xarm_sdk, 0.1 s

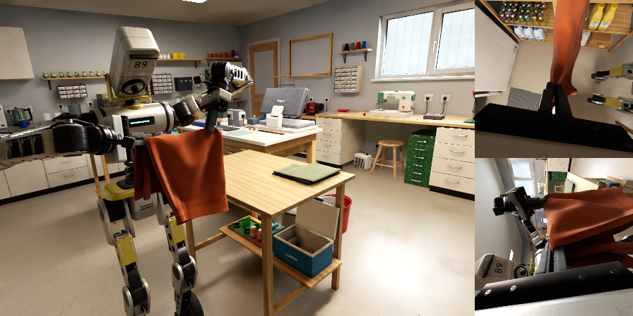R 439 -104 404, -37 91 -20, 27 -10 -96, 4. L 437 102 400, 23 -47 -85, -97 0 -26, 6. Base. Camera 1176 -378 549, -75 60 -27, 63 77 -5
right.set_servo_cartesian([439.4, -104.4, 404.2, -101.6, -11.7, 24.8])
right.set_gripper_position(33)
left.set_servo_cartesian([436.7, 101.7, 400.0, -163.3, -27.0, -97.6])
left.set_gripper_position(50)
base.move(0.0, 0.0, 0.0)

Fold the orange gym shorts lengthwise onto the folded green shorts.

right.set_servo_cartesian([439.6, -104.6, 404.3, -101.6, -11.7, 24.8])
right.set_gripper_position(9)
left.set_servo_cartesian([436.9, 101.9, 400.5, -163.3, -27.0, -97.7])
left.set_gripper_position(43)
base.move(13.0, 0.0, 0.1)
